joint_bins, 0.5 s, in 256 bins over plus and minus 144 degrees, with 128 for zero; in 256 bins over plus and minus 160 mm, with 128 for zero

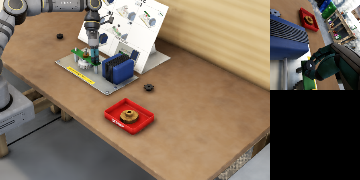R joints -39 66 -70 69 26 94 111, 505 -50 83, 0 1 -100, -67 -74 -1, 27, tips 13 18 105, 21 58 106, 5 57 106. Torso joints 536. Base. Camera -466 -1299 1058, 56 58 -58, 73 -68 2

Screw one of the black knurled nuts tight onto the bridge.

113 108 128 158 118 83 86 112 128 127 128 127 131 127 128 133 127 128 128 128 128
